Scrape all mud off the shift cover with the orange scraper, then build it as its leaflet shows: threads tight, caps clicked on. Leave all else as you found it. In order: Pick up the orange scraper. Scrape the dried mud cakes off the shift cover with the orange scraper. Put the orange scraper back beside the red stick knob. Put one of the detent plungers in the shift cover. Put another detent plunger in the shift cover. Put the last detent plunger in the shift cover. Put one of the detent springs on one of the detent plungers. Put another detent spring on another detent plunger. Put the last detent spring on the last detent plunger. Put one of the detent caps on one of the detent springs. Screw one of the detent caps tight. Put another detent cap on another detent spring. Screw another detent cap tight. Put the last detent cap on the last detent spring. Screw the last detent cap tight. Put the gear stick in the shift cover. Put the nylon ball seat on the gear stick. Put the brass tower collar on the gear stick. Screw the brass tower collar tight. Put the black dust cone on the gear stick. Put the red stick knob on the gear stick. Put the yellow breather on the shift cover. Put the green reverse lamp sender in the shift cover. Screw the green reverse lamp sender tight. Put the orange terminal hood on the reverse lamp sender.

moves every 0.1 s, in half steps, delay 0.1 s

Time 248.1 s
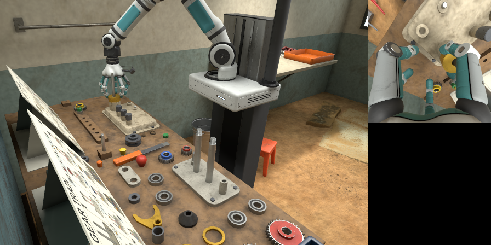C527 R420619563500600491407497464081t500452646i545483647m529541647r472539646l454485646e495491557

R548498485500600500500i504505500
R541498479498594501500m501495500
R535498473497590499500i503506500m501495500
R527498469499586498500
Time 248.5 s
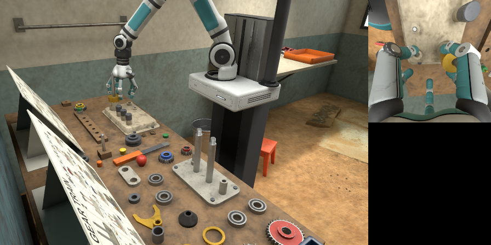C527 R428619561494600493404496529080t500452646i546483647m528540647r472539646l454485646e503485556

R520498466500582500500
R515498463500580500500i502507500m501495499
R508498463500578500500
R502498463498576501500
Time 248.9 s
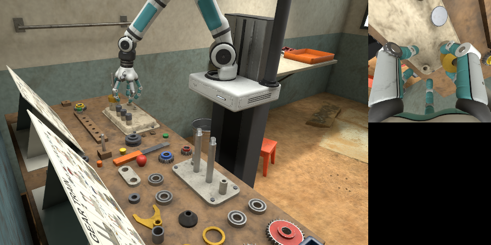C527 R434619553491600498447497585080t500452646i547484647m528539647r472539646l454485646e508482552

R500498464498572501500i502508500m502495499
R507496477499546496500
R514494491500514494500i501508499
R512494515501472496500
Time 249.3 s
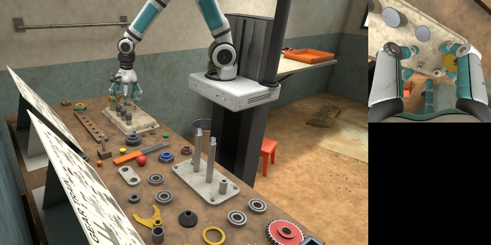C527 R435619547493600501486498599080t500452646i549486647m529538646r472539646l454485646e509482548

R509496537499438498500i497505499
R501496546500424500500i497504499
R491496548500420500500m500501500
R482498546500418500500i497502499m499503500
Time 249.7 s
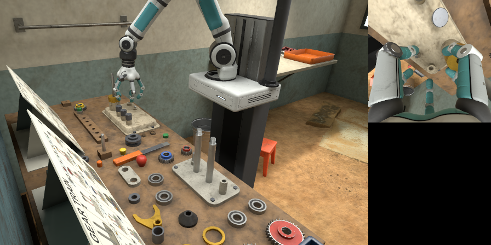C527 R436618554495600498444498583078t500452646i548489646m530535646r472539646l454485646e510481551

R473500543501414502500i498501500m499504501
R467500539501412502500i498501500m499503501
R459498533502408499500i499500500
R454498525502404499500i499499500
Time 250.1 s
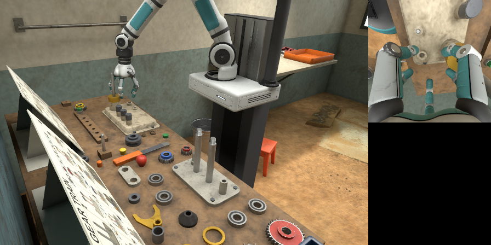C527 R430618563496600495405498530080t500452646i545489646m529538647r472539646l454485646e505484555

R448500516501402502500i499498500
R445500506501400502500i500497501
R444498496501398502500
R444498486501396502500i501498500
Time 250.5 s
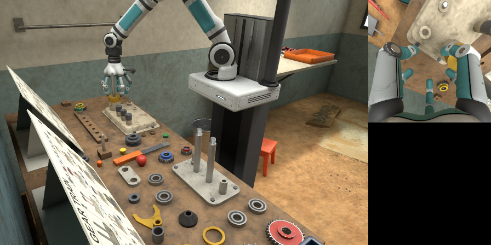C527 R418618566500600494410498456080t500452646i545487647m528539647r472539646l454485646e496489558

R448498473501396502500
R455498463503398501500
R465498455501398502500
R476496449501398502500
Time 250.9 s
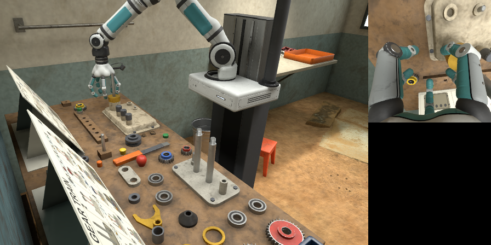C527 R408618561504600496459498409080t500452646i546485646m528539647r472539646l454485646e488496555

R485496446501398502500
R496498440500398500500
R503498453500418500500
R504498475501458502500
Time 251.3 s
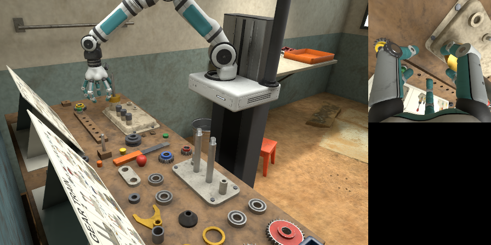C527 R404618549505600500536498407080t500452646i546485646m528539647r472539646l454485646e485498549

hold
hold
hold
R510502503501500496500
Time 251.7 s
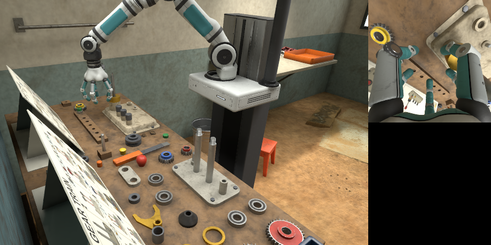C527 R404618545504600501553499415080t500452646i546485646m528539647r472539646l454485646e485498548

R517506505502500493500
R517504505501500496500
R513500508499506498500
R509498520499536498500
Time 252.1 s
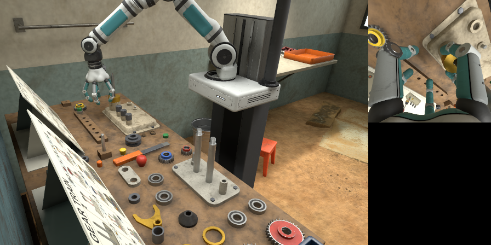C527 R407619546508600502552497415079t500452646i545485646m527539647r472539646l454485646e485498548

R505498532499566498500
R505498539500580500500i502502501m503499500
R509498539500582500500
R517498536500582500500i503503501m503497499
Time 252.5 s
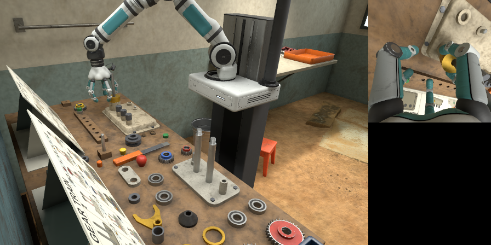C527 R407619553508600498505497400081t500452646i544483646m527541647r472539646l454485646e485498551

R523500534500582500500
R529500528497584499500
R534500524495584498500i503503500m502495499
R536498519497584499500i504504500
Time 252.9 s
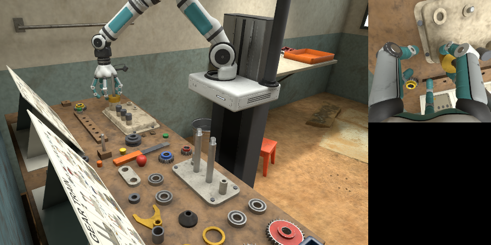C527 R411619559506600493451496413081t500452646i544484647m528541646r472539646l454485646e489495556

R538498512499584498500m502495500
R542498505499584498500m501494500
R542498500500586500500i507505501
R542498494500586500500i508505501m500493499
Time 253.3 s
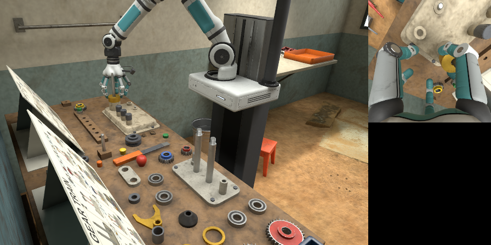C527 R420620563500599489405496468082t500452646i542483646m530542647r472539646l454485646e495490558

R540498486500584500500i509506501m500493499
R535498479500584500500i510506500m499492499
R533498474498584501500
R528498471498584501500i511507500m499492499
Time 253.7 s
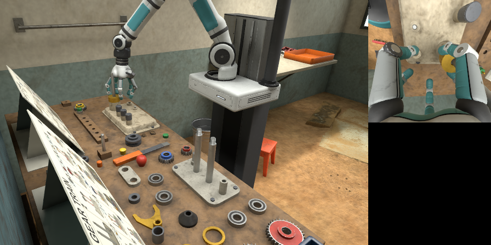C527 R427620561494599491403496524081t500452646i542483646m530541647r472539646l454485646e502485556

R522498467500582500500i512507501m499491499
R515498463500578500500i512508501
R508498463500576500500
R503496465500574500500
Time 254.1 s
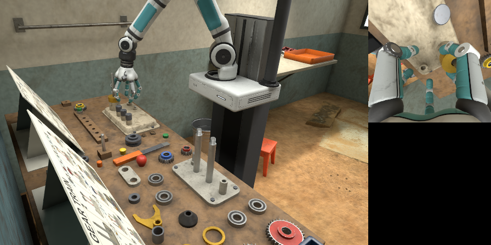C527 R433620555490599496435497576081t500452646i544483646m528540647r472539646l454485646e508482552

R496496463499574503500i511508500m500492499
R493498468499562503500i511509500
R492498484501534502500
Rm501493499
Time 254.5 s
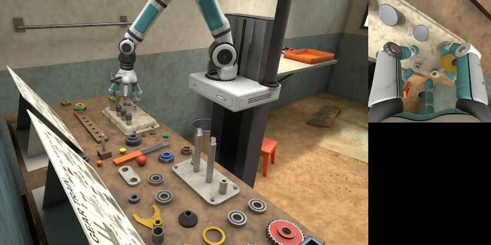C527 R434620547489599502486497599079t500452646i546484646m527539647r472539646l454485646e509482549

Ri510509500m501493499
R492496501i510510500
R496496501498498501500m502493499
R503496503499492498500
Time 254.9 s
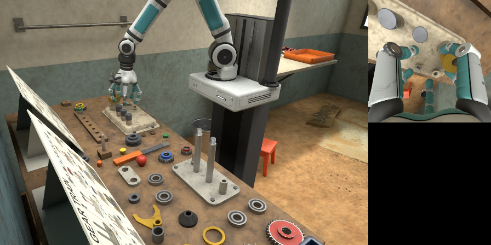C527 R434620547490599502487497599079t500452646i546484646m527539647r472539646l454485646e509482548

R510494503499490496500
R511490502498494494500i507510500
R513486500499498492500i503508500m501497500
R513480500499498492500i499508499m500501500
